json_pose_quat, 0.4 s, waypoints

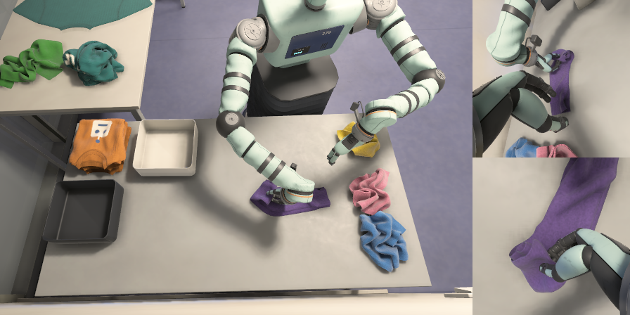R 546 -278 795, -49 -64 -59, 36 46 -81, 4, tips 14 32 103, 18 49 104, 4 49 104. L 513 -42 922, -3 8 -100, -37 92 9, 39, tips 12 -14 104, 18 -65 105, 3 -65 105. Base. Camera 831 -449 1797, -42 8 -91, 26 96 -3
{"right": {"position": [0.546, -0.278, 0.795], "rotation": [0.145, -0.290, -0.843, 0.430], "gripper": 0.004, "thumb": [0.014, 0.032, 0.103], "index": [0.018, 0.049, 0.104], "middle": [0.004, 0.049, 0.104]}, "left": {"position": [0.513, -0.042, 0.922], "rotation": [0.008, 0.189, -0.981, -0.043], "gripper": 0.039, "thumb": [0.012, -0.014, 0.104], "index": [0.018, -0.065, 0.105], "middle": [0.003, -0.065, 0.105]}, "base": [0.000, 0.000, 0.000]}

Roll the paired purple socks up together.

{"right": {"position": [0.550, -0.271, 0.793], "rotation": [0.112, -0.298, -0.888, 0.332], "gripper": 0.000, "thumb": [0.013, 0.033, 0.102], "index": [0.018, 0.047, 0.104], "middle": [0.004, 0.050, 0.104]}, "left": {"rotation": [0.008, 0.194, -0.980, -0.043], "middle": [0.003, -0.064, 0.105]}, "base": [0.000, 0.000, 0.001]}
